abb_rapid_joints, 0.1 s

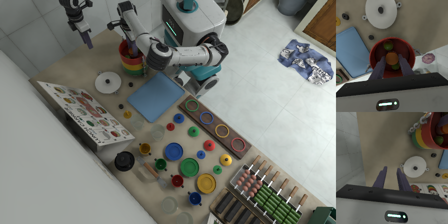R joints 114 31 -106 75 111 -93 30, 539 -200 178, 0 0 -100, -20 98 0, 36. L joints 113 1 -93 95 -67 86 96, 338 -75 150, 0 0 -100, 5 -100 0, 47. Torso joints 279. Base. Camera 568 676 1045, -23 -34 -91, -88 48 4
T_ROB_R: MoveAbsJ [114.4,30.9,-105.6,74.6,110.7,-93.2,30.0], vmax, fine, tool0;
T_ROB_R: g_MoveTo 35.9;
T_ROB_L: MoveAbsJ [113.0,0.8,-92.9,95.1,-67.2,85.5,95.9], vmax, fine, tool0;
T_ROB_L: g_MoveTo 46.8;
Set_torso [278.6];
Set_base [0.0,0.0,0.0];

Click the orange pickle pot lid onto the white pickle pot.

T_ROB_R: MoveAbsJ [114.5,30.9,-105.5,74.5,110.7,-93.3,30.0], vmax, fine, tool0;
T_ROB_L: MoveAbsJ [113.2,0.8,-92.7,94.9,-66.9,85.8,95.8], vmax, fine, tool0;
T_ROB_L: g_MoveTo 29.5;
